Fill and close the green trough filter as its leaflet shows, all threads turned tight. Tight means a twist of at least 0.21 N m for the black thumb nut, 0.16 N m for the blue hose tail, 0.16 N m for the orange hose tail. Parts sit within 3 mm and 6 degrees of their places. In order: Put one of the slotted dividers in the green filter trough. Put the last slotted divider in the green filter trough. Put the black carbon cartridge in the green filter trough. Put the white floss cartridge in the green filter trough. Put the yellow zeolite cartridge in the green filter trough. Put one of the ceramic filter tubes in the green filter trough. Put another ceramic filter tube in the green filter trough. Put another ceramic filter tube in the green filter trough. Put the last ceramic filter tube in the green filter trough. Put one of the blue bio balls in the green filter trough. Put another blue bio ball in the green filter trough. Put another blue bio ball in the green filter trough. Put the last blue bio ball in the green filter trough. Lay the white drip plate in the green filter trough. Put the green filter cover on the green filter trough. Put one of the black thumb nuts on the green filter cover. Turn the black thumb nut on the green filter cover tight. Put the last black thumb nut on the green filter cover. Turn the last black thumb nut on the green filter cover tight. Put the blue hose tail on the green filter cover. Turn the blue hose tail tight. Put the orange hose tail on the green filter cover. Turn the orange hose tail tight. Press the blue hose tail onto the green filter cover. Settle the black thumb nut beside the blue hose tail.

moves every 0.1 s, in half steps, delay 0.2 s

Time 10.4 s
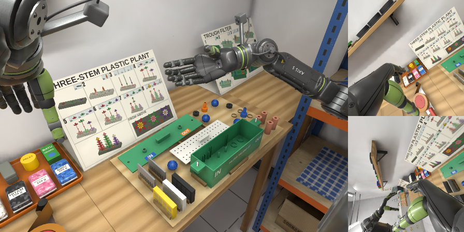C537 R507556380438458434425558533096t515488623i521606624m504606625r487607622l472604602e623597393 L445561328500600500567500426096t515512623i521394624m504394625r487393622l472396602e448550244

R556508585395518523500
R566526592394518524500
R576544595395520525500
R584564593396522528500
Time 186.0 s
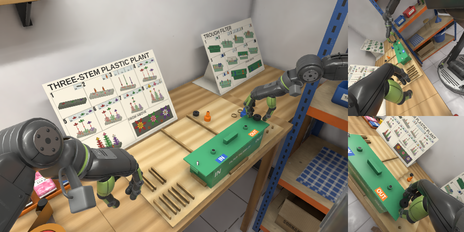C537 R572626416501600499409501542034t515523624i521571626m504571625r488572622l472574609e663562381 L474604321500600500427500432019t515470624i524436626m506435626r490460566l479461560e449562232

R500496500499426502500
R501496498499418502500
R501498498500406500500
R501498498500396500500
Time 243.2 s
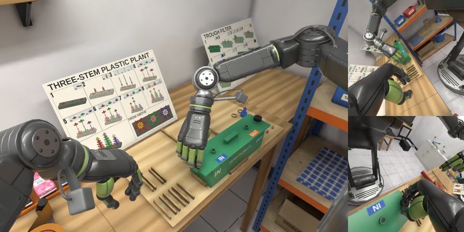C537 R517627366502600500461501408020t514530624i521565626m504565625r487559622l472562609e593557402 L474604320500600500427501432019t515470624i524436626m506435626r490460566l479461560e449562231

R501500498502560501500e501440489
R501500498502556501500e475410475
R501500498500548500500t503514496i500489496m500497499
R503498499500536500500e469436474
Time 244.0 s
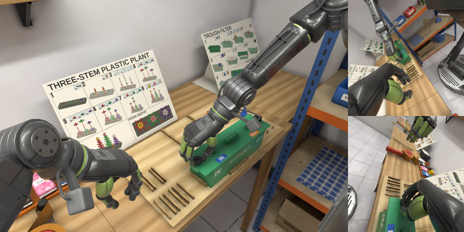C537 R517627365501600500405501470020t514529624i522564625m504565625r487559622l472562609e594532397 L474604320500600500427501432019t515470624i524436626m506435626r490460566l479461560e449561232

R503498499500530500500t504513497e517556516
R503500499500534500500i499490497e511550513
R501500498500556500500t503514496i499488496m500497499
R500500500502580501500t503512497i499489497
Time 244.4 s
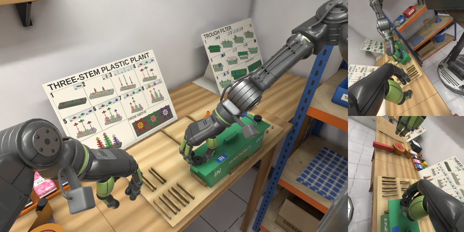C537 R517627365501600499400501492020t515530624i522565626m504565624r487559622l472562609e600543401 L474604320500600500427500432019t515470624i524436626m506435626r490460566l479461560e449561231

R500500500502598501500t503514496i499488496e431536493
R500500500500610500500t503515495
R498500499500616500500e391522475
R500498500503618499500e382510461 Le499504502
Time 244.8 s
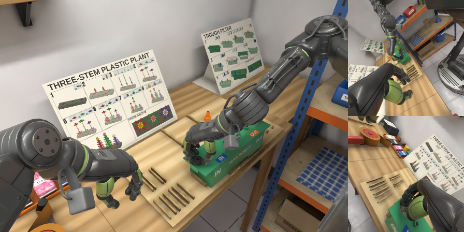C537 R516627365501600499411501545020t516530624i522565626m504564624r487559622l472562609e594552402 L474604320500600500427500432019t515470624i524436626m506435626r490460566l479461560e449561231

R500498500503616499500e394510456
R500498500501616498500e401484447
R502498501501592498500e430474458
R502498501501546498500
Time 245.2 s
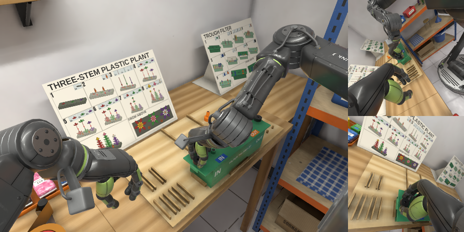C537 R516627366500600500475500597020t515529624i522564625m504564624r487559622l472562609e572556395 L474604320500600500427500432019t515470624i524436626m506435626r490460566l479461560e449562232

hold
hold
Rt503510498i499491498m501499500
R503498499
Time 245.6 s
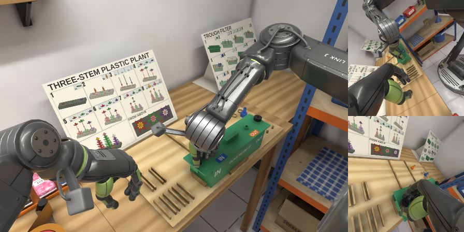C537 R516627366501600500517500599020t515530624i522565625m504564624r487559622l472562609e563553390 L474604320500600500427501432019t515470624i524436626m506435626r490460566l479461560e449562232

Rt502508498i499493498m500499500
Rt501503499i500497499
R502498501500492500500t500499500i500501500m499501500r500501500l500501500
R500496500500452500500t500497500i500503500m500503500r500504500l500504500e523478512
R501494498500410500500t500495500i500505500m500505500r500506500l500506500
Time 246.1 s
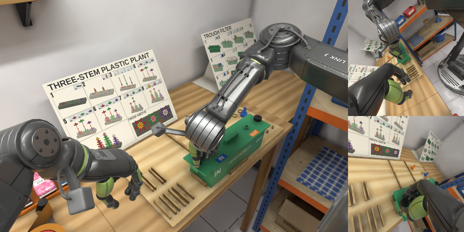C537 R516627366501600500517500599021t515529624i521565626m504565625r487559622l472562609e563553390 L474604320500600500427501432019t515470624i524436626m506435626r490460566l479461560e449562232

R505492498500388500500t500494500i500505500m501506500r500509500l500509500e578464537
R507494499500384500500t500496500m500503500r500509500l500509500e595468540
R505496498500382500500
R505498498498382499500e607482528
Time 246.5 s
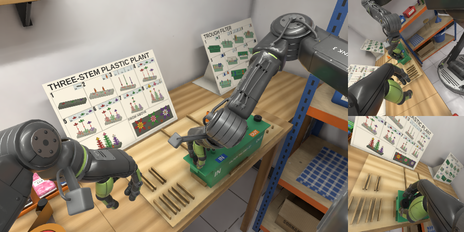C537 R515626366501600500462500592031t514524624i521570626m504569625r487565622l472568609e572548395 L474604320500600500427501432019t515470624i524436626m506435626r490460566l479461560e449562232

R505498498497388501500e593474516
R505498498497392501500
R503496499499422502500
R499494502498458504500
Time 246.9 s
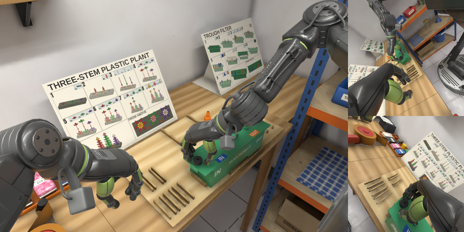C537 R516626365502600500405502532034t514522624i521571626m504571625r487572622l472574609e593542400 L474604320500600500427501432019t515470624i524436626m506435626r490460566l479461560e449562231

R502498501497476501500
R502498501498480499500e490472490
R503498499500482500500e484470487
R503498499500482500500
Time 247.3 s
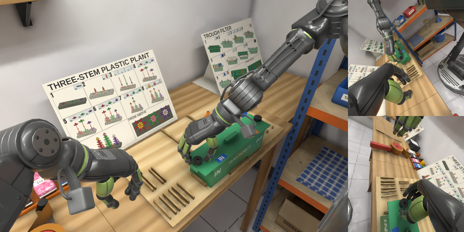C537 R516626365501600500400501491034t514522624i521571626m504571625r487572622l472574609e597536399 L474604320500600500427501432019t515470624i524436626m506435626r490460566l479461560e449562231

R503500499500482500500
R504498497500482500500e471464478
R503498499500482500500e473466479
R501498503500482500500e489488492
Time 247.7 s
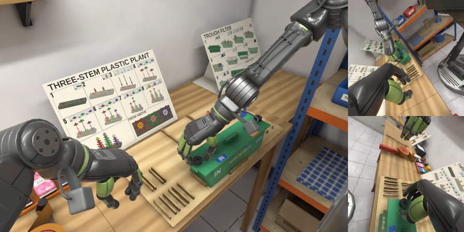C537 R516626365501600500403501477034t514522624i521571626m504571625r487572622l472574609e593529396 L474604320500600500427500432019t515470624i524436626m506435626r490460566l479461560e449562232

R502498501500480500500e509522512
R504500497499480502500
R505500498500470500500
R505500503500454500500e543616542
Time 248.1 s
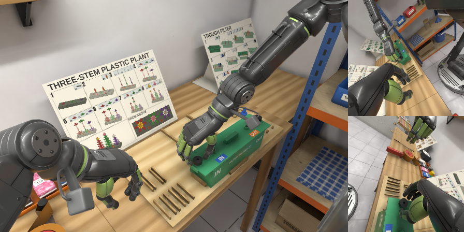C537 R516626366501600500407501464034t514522624i521571626m504571625r487572622l472574609e591527394 L474604320500600500427501432019t515470624i524436626m506435626r490460566l479461560e449562232

R505498503500444500500
R504498500499438502500
R501498498500424500500
R503498499500404500500e443548496
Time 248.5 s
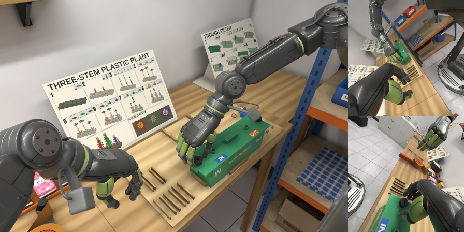C537 R517626366502600500422501437034t514522624i521571626m504571625r487572622l472574609e599546402 L474604320500600500427500432019t515470624i524436626m506435626r490460566l479461560e449562231

R500498500500390500500
R500498500500382500500e403528477
R502500501500382500500e393516467
R502498501501382498500
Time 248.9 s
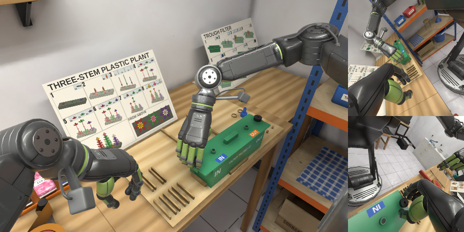C537 R516626366501600500478500403034t514522624i521571626m504571625r487572622l472574609e589557402 L474604320500600500427500432019t515470624i524436626m506435626r490460566l479461560e449562231

R502500501501382498500e402504454
R500502500503382499500
R502504501503382499500e427492454
R502506501503382499500e439486458
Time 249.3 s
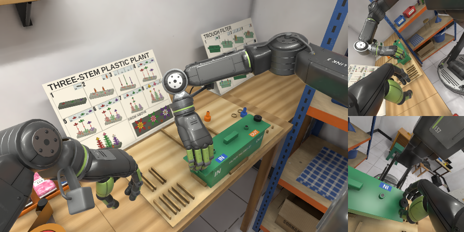C537 R516626366501600499561498420034t514522624i521571626m504571625r487572622l472574609e569560394 L474604320500600500427501432019t515470624i524436626m506435626r490460566l479461560e449562231

R501502503504412500500
R501500503504458500500
hold
hold
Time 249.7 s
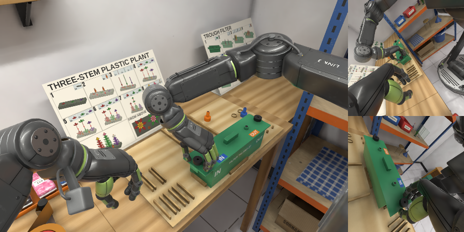C537 R516627366501600499599499487034t514522624i521571626m504571625r487572622l472574609e557558386 L474604320500600500427501432019t515470624i524436626m506435626r490460566l479461560e449561231

hold
hold
Rt501507500i500494499m500494500r500494500l500493500
R504498500t501511500m500490500l500489500
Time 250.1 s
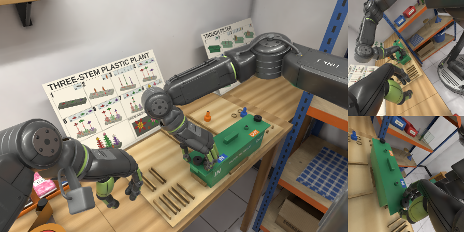C537 R516627366502600501600499491034t514522624i521571626m504571625r487572622l472574609e557558386 L474604320500600500427500432019t515470624i524436626m506435626r490460566l479461560e449561232

R504498500499502502500i500494500m500494501r500494500l500493500
Rt500503500i500496500m501499500r500494500l501495500
R504498500500502500500t500502499i499500500m501499499
R503498499500510500500t501509497i499497498m501496498
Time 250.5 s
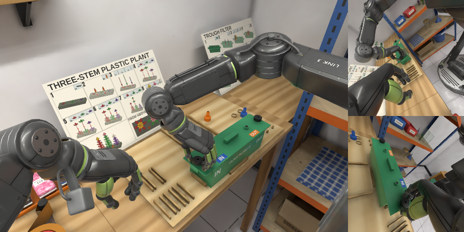C537 R516627366501600500600499490022t515529625i521566626m503565626r487565622l472565609e557557386 L474604320500600500427501432019t515470624i524436626m506435626r490460566l479461560e449561231

R504498500500550500500t501512496i499496498
R504498500500592500500t501511497i500495499e532514524
R506498501500612500500t501512497i500494499m500495499r500499500l500499500
R507498499502616501500t502513497i500493499e569508541
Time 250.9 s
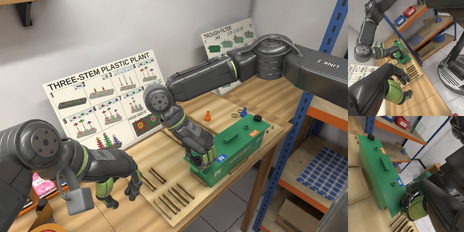C537 R516627366501600500594499466021t515530624i521566625m504565625r487561622l473563610e559559387 L474604320500600500427501432019t515470624i524436626m506435626r490460566l479461560e449561231

R507498499501618503500t502515496i500492498m500494498
R505498498499618502500t503516495e593498543
R505500498499618502500t503517495i499492498m500493498r500499500l500499500
R504498497500618500500e599486531
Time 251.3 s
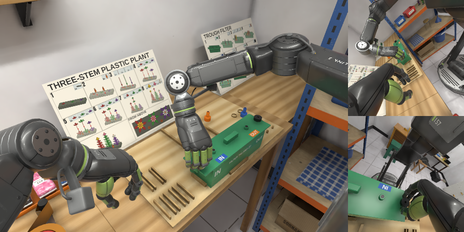C537 R516627366501600501536500407020t514530624i521565625m504564625r487561622l473562609e572561396 L474604320500600500427501432019t515470624i524436626m506435626r490460566l479461560e449561231

R504498497499614502500
R504500497501608503500e579466513
R502498496501588503500
R502498496499564502500e530456500
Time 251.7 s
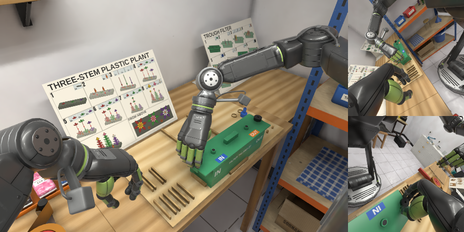C537 R517627366502600500453501412019t515531624i521566625m504564626r487560622l473561609e593558402 L474604320500600500427501432019t515470624i524436626m506435626r490460566l479461560e449560231

R502500496500552500500
R501500498502548501500e491432488
R501498498502548501500
R502498496500544500500e481444485
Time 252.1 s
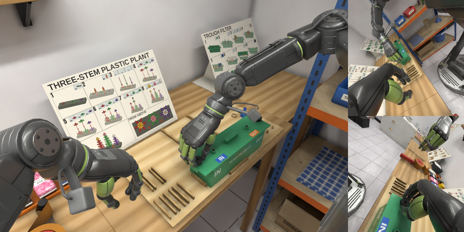C537 R517627366501600500417501444019t515530624i521566625m504564626r487560622l473561609e600548403 L474604320500600500427500432019t515470624i524436626m506435626r490460566l479461560e449561231

R502500496498540499500e501490498
R502500496500540500500e517534511
R502498496500540500500e525558516
R501498498500540500500e517564514
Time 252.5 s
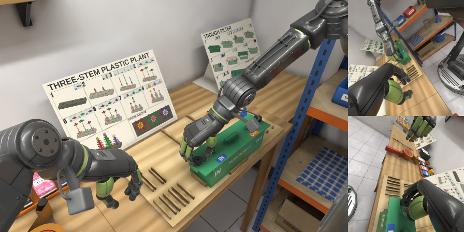C537 R517627365501600500404501472019t515530624i521565625m504564626r487560622l473561609e598538400 L474604320500600500427501432019t515470624i524436626m506435626r490460566l479461560e449561231

R501500498500544500500
R501500498502564501500
R501500498502586501500
R498498499500602500500t504516495e428536491
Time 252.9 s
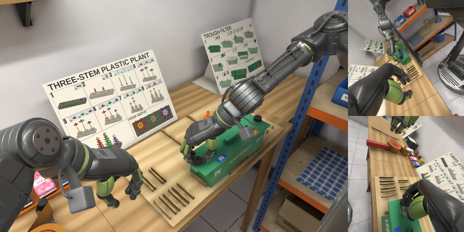C537 R517627365501600499400501504019t515530624i521566625m504564626r487560622l473561609e601549403 L474604320500600500427500432019t515470624i524436626m506435626r490460566l479461560e449561231

R498498499500612500500 Le500502504
R500498500501618498500
R497500501501618498500
R500500500501618498500e394510456
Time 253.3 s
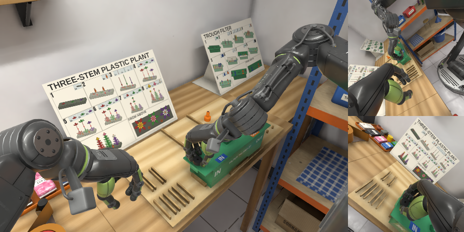C537 R516627365500600499430501572020t516530624i521566625m504564626r487560622l473561609e589557401 L474604320500600500427500432019t515470624i524436626m506435626r490460566l479461560e449562232

R500498500501618498500e395460446 Le499498502
R500498500503588499500e423450454
R503498499503542499500
hold
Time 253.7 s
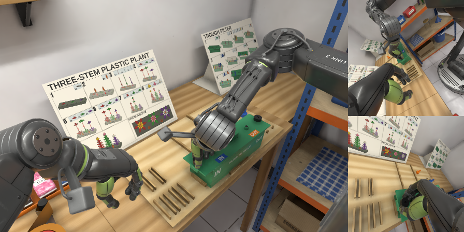C537 R516627366500600500507500600020t515530624i521565625m504563626r487560622l473561609e567557393 L474604320500600500427500432019t515470624i524436626m506435626r490460566l479461560e449561232

hold
Rt502515496
R500498500t501507498i500496499m500497499
R500498500498492499500t499500500i500501500m500501500
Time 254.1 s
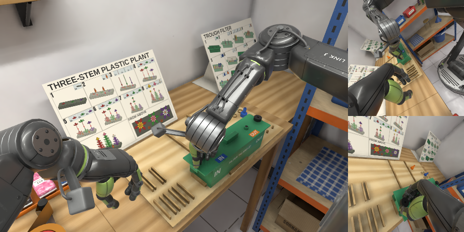C537 R516627366500600501517499599020t516530624i521566625m504563626r487560622l473561609e562554390 L474604320500600500427500432019t515470624i524436626m506435626r490460566l479461560e449560231

R500496500498452499500t500498500i500503500m500503500r500503500l500503500e523478512
R503492499500408500500t500496500i500504500m500504500r500505500l500505500
R504492497500388500500t500494500i500506500m500507500r500512500l500509500e572462534
R505494498500384500500t500494500i500503500m500506499r500509500l500509500e589466537
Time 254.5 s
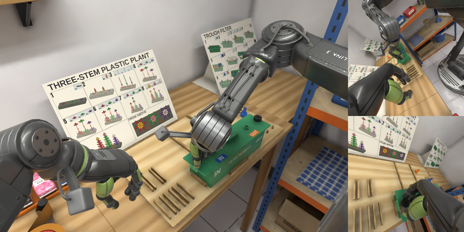C537 R515627366501600500493500600024t515528624i521568625m503566626r487561622l473563610e564552391 L474604320500600500427501432019t515470624i524436626m506435626r490460566l479461560e449561231

R507496499498382499500t500497500m501503499r500507500l500507500
R508498498498382499500r500502500e607478528
R507498499499386502500
R505498498497392501500e564460503
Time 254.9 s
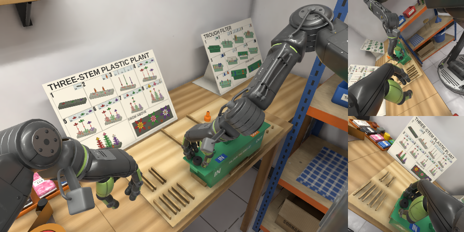C537 R516626365502600500420501560034t515522624i521572625m504572625r487572622l473573610e582545399 L474604320500600500427501432019t515470624i524436626m506435626r490460566l479461560e449561231

R503496499497422501500
R499494502499458502500
R502498501499478502500
R502498501499484502500
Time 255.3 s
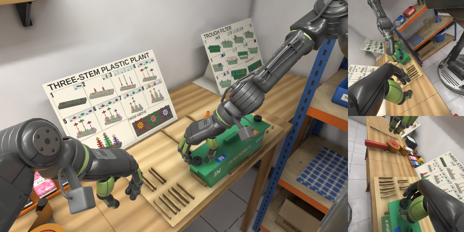C537 R516626365501600500400501497034t515523624i521572625m504572625r487572622l473573610e596537400 L474604320500600500427500432019t515470624i524436626m506435626r490460566l479461560e449561231

R503500499500484500500
R503498499500482500500
R503498499498482499500
R503498499498482499500
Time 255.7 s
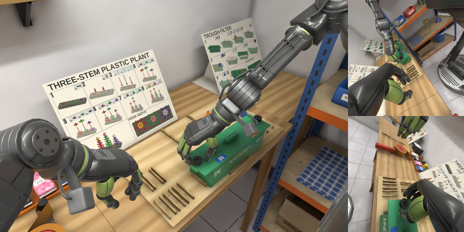C537 R516626365501600500401501483034t515523624i521572625m504572625r487572622l473573610e595533398 L474604320500600500427500432019t515470624i524436626m506435626r490460566l479461560e449561231

R503498499500482500500e469462477
R502498501502484501500e482480488
R504500502502484501500e499504502
R503500499500482500500
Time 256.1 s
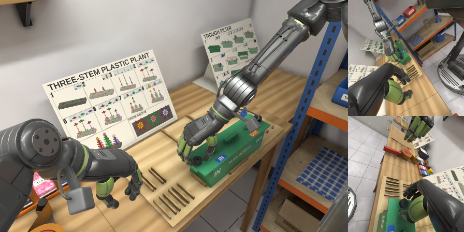C537 R516626365501600500405501470034t515523624i521572625m504572625r487572622l473573610e590525394 L474604320500600500427501432019t515470624i524436626m506435626r490460566l479461560e449561231

R504500497500480500500
R505498498500468500500
R506498501500454500500
R505498503498444499500
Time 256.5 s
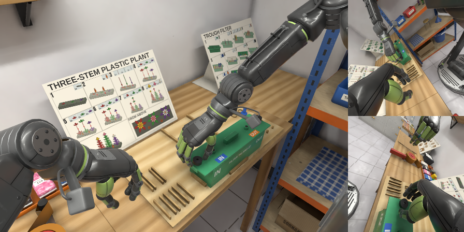C537 R516626365501600500410501457034t515523624i521572625m504572625r487572622l473573610e593531397 L474604320500600500427501432019t515470624i524436626m506435626r490460566l479461560e449561231

R502498501500438500500
R503498499500422500500
R503500499500402500500e441554495
R502500501500390500500
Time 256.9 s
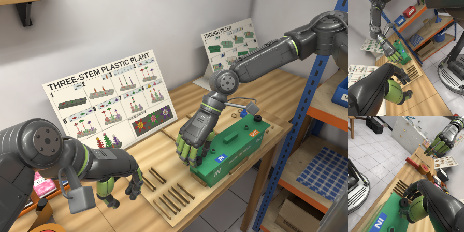C537 R516626366501600500436501423034t515523624i521572625m504572625r487572622l473573610e598549403 L474604320500600500427500432019t515470624i524436626m506435626r490460566l479461560e449561231

R500498500500384500500e404522476
R500498500500382500500
R500498500500382500500e397504458
R502502501501382498500
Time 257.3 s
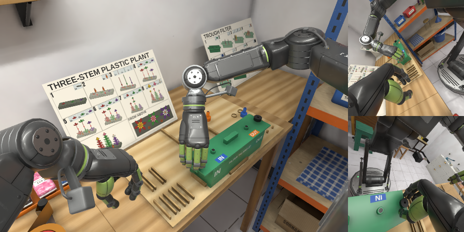C537 R516626366501600500513499401034t515523624i521572625m504572625r487572622l473573610e583558400 L474604320500600500427500432019t515470624i524436626m506435626r490460566l479461560e449561231

R502502501503382499500e415494452
R502504501504382500500
R501502503504384500500e440486459
R501502503503416499500
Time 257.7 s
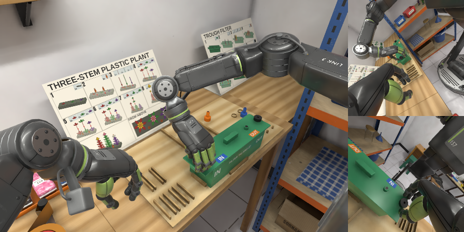C537 R516626366501600498584499445034t515523624i521572625m504572625r487572622l473573610e564559391 L474604320500600500427500432019t515470624i524436626m506435626r490460566l479461560e449561231

R501500503503462499500
hold
hold
hold
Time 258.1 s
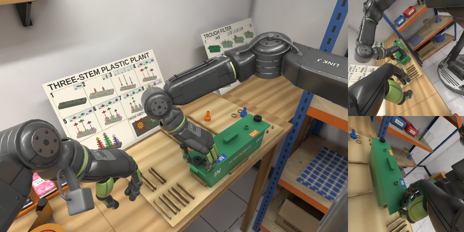C537 R516627366502600499600498492034t515523624i521572625m504572625r487572622l473573610e557557386 L474604320500600500427501432019t515470624i524436626m506435626r490460566l479461560e449560231

hold
Rt500508500i500492500m500492500r500494500l500492500
R504498502502502501500t500502500i500499500m499500500r500495500l500495500
Rt501508499i500496499m500499500r500494500l500495500
R504498502500502500500t500504500i500494500m500495500r500494500l500495500
